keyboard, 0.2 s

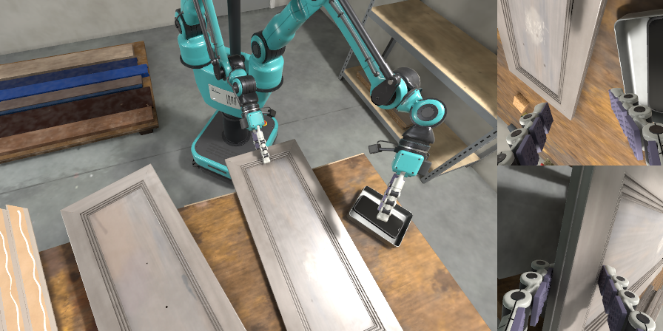R 66 714 447, 27 61 -74, 21 -79 -57, 42. L 369 587 207, -23 71 -67, 51 67 54, 62. Camera 722, 1 87 50, 100 -2 0

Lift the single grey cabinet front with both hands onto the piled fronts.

R> r22 s1 i2 x14 L> a3 s7 k2 e3 j8 x5
